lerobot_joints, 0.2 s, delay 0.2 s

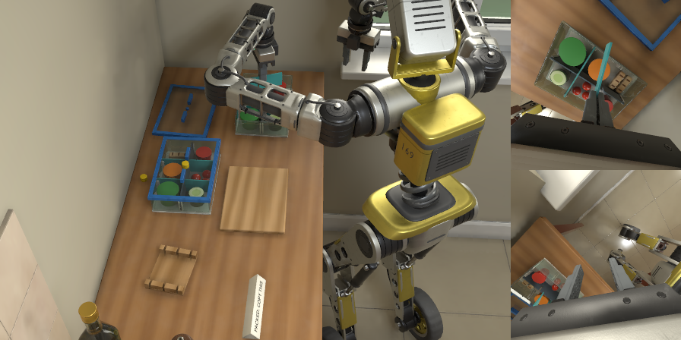R joints 99 25 -83 111 -79 98 144, 358 -44 171, 1 0 -100, -83 -55 -1, 48. L joints 94 43 -88 93 94 -95 130, 479 199 128, 0 0 -100, 98 -19 0, 2. Torso joints 399. Base. Camera -888 872 1305, 63 -30 -72, -44 -90 -2
{"right_j1.pos": 98.9, "right_j2.pos": 24.5, "right_j3.pos": -82.6, "right_j4.pos": 110.8, "right_j5.pos": -78.8, "right_j6.pos": 97.5, "right_j7.pos": 143.9, "right_grip.pos": 43, "left_j1.pos": 94.5, "left_j2.pos": 42.5, "left_j3.pos": -88.1, "left_j4.pos": 93.0, "left_j5.pos": 93.7, "left_j6.pos": -94.9, "left_j7.pos": 129.5, "left_grip.pos": 2, "t1.pos": 399.1, "forward.pos": 0.0, "left.pos": 0.0, "turn_left.pos": 0.0}

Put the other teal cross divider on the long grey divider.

{"right_j1.pos": 99.0, "right_j2.pos": 25.1, "right_j3.pos": -82.6, "right_j4.pos": 112.1, "right_j5.pos": -78.3, "right_j6.pos": 97.4, "right_j7.pos": 144.7, "right_grip.pos": 43, "left_j1.pos": 92.7, "left_j2.pos": 39.0, "left_j3.pos": -88.0, "left_j4.pos": 90.8, "left_j5.pos": 92.2, "left_j6.pos": -93.4, "left_j7.pos": 115.3, "left_grip.pos": 0, "t1.pos": 399.0, "forward.pos": 0.0, "left.pos": 0.1, "turn_left.pos": 0.0}
